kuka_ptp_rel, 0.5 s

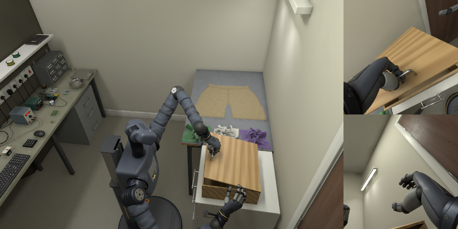R joints 40 35 -42 92 -156 -30 -95, 602 -81 269, 17 96 20, 59 -26 76, 57, tips 15 11 124, 21 83 125, 4 83 125, -12 84 122, -28 86 109. L joints -31 138 51 120 99 -63 68, 466 167 243, -11 0 -99, -99 2 11, 0, tips 14 -44 123, 20 -51 125, 5 -49 123, -12 -47 122, -29 -53 110. Torso joints 591. Base. Camera 481 -882 1517, -18 72 -67, 98 18 -7

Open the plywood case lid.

R: GRIP(57.5)
L: PTP_REL {A1 -2.10, A2 2.87, A3 5.04, A4 -13.22, A5 9.40, A6 -7.61, A7 -10.64}
